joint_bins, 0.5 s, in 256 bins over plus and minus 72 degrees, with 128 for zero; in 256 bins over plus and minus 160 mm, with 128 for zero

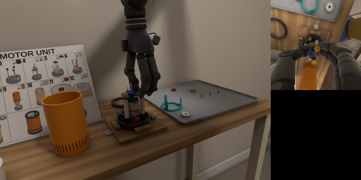R joints 92 27 -116 126 -68 -13 19, 529 -71 129, 0 0 -100, -97 23 0, 26, tips 0 -25 176, 15 24 178, -15 24 178. Torso joints 903. Base. Camera 163 308 307, 68 -66 -32, -71 -70 -7

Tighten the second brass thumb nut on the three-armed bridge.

128 128 128 128 128 129 124 20 128 133 128 128 122 128 128 122 128 128 128 128 128
